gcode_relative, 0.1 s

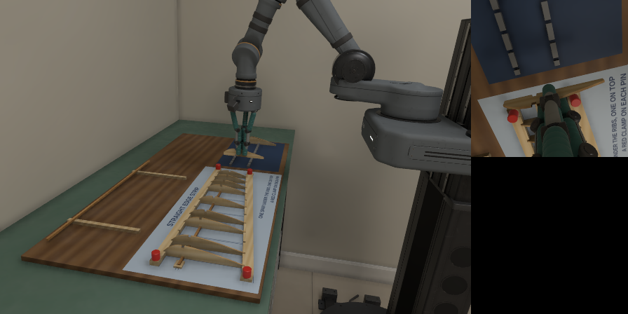R 502 -70 877, 1 -1 -100, -87 -50 0, 7. Base. Camera 331 941 1224, 18 -92 -34, -98 -20 4

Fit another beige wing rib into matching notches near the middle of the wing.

G91 G1 X0.0 Y22.5 Z-0.1 A0.0 B0.0 C0.0 S5.0
